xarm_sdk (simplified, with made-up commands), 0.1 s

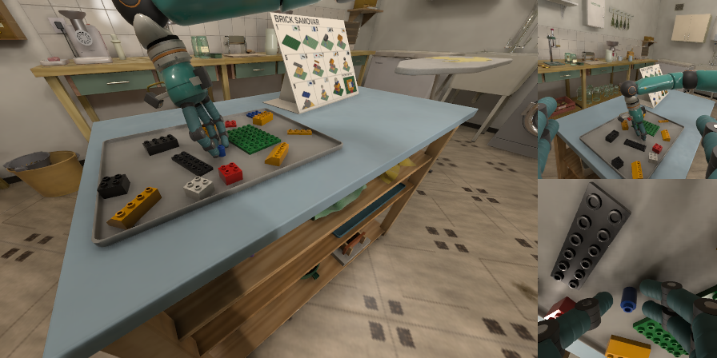R 476 -228 807, -32 -14 -94, 68 -72 -13, 26, tips 0 -22 146, 12 20 146, -12 21 147. L 377 175 1135, 46 -89 -7, -89 -46 4, 126, tips 0 75 145, 12 -74 147, -12 -74 147. Base. Head -46 38. Camera 163 -62 981, 55 -57 -61, -72 -70 0
right.set_servo_cartesian([475.5, -227.6, 806.8, -172.3, 19.1, 45.8])
right.set_gripper_position(174)
right.move_thumb(0.0, -22.4, 145.6)
right.move_index(11.5, 19.8, 146.1)
right.move_middle(-11.5, 21.4, 146.7)
left.set_servo_cartesian([377.4, 175.0, 1135.5, 146.4, -85.4, -29.2])
left.set_gripper_position(850)
left.move_thumb(0.0, 75.2, 145.4)
left.move_index(11.5, -74.1, 146.5)
left.move_middle(-11.5, -74.1, 146.5)
base.move(0.0, 0.0, 0.0)
head.move(-45.9, 37.9)

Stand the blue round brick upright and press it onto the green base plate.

right.set_servo_cartesian([477.7, -227.0, 812.8, -172.3, 19.2, 45.8])
right.set_gripper_position(180)
right.move_thumb(0.0, -22.5, 145.5)
right.move_index(11.5, 22.0, 146.8)
right.move_middle(-11.5, 21.6, 146.6)
left.set_servo_cartesian([377.5, 174.9, 1135.5, 146.3, -85.4, -29.1])
